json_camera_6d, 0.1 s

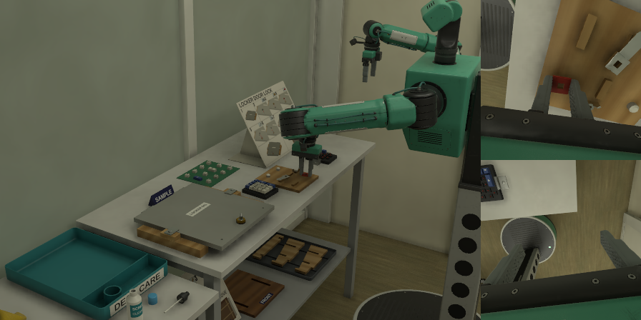R 571 -371 2718, -1 92 38, 46 -33 82, 110. L 262 50 2454, 0 92 38, -90 -17 40, 25. Base. Camera 1887, 0 -92 -38
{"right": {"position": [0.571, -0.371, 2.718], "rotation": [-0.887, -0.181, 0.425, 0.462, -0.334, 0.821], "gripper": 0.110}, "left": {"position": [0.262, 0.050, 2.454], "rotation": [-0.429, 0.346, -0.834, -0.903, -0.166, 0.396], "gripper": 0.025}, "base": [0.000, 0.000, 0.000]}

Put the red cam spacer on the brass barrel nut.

{"right": {"position": [0.571, -0.371, 2.717], "rotation": [-0.887, -0.181, 0.425, 0.462, -0.334, 0.821], "gripper": 0.110}, "left": {"position": [0.263, 0.035, 2.447], "rotation": [-0.430, 0.346, -0.834, -0.903, -0.166, 0.396], "gripper": 0.019}, "base": [0.000, 0.000, 0.000]}
